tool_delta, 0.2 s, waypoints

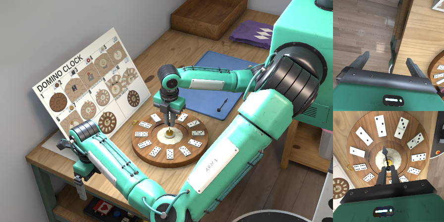R -8 1062 1212, 0 100 -1, 87 0 -49, 14. L -247 1034 894, 0 100 0, 49 0 87, 110. Base. Camera 1155, -1 64 77, 100 2 0

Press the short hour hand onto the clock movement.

R499499507500500499493 L500500500500500500500 B500500500
